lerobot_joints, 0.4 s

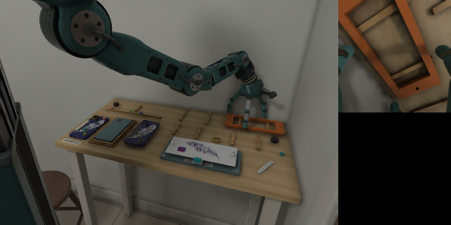R joints -14 54 45 -20 -65 -147, 692 120 35, 0 0 -100, -96 26 0, 148, tips 0 -82 153, 71 41 152, -71 41 153. Torso joints 594. Base. Camera 28 -495 483, 40 80 -46, 89 -45 0
{"j1.pos": -14.3, "j2.pos": 54.4, "j3.pos": 44.9, "j4.pos": -20.4, "j5.pos": -64.7, "j6.pos": -147.5, "grip.pos": 100, "thumb_x.pos": 0.0, "thumb_y.pos": -82.3, "thumb_z.pos": 152.7, "index_x.pos": 71.0, "index_y.pos": 41.0, "index_z.pos": 152.3, "middle_x.pos": -71.2, "middle_y.pos": 41.1, "middle_z.pos": 152.7, "t1.pos": 594.3, "forward.pos": 0.0, "left.pos": 0.0, "turn_left.pos": 0.0}

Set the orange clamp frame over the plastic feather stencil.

{"j1.pos": -14.3, "j2.pos": 54.3, "j3.pos": 41.1, "j4.pos": -21.1, "j5.pos": -61.0, "j6.pos": -145.9, "grip.pos": 90, "thumb_x.pos": 0.0, "thumb_y.pos": -76.1, "thumb_z.pos": 152.8, "index_x.pos": 63.3, "index_y.pos": 35.9, "index_z.pos": 152.4, "middle_x.pos": -64.5, "middle_y.pos": 37.5, "middle_z.pos": 152.8, "t1.pos": 594.3, "forward.pos": 0.3, "left.pos": 0.0, "turn_left.pos": 0.0}
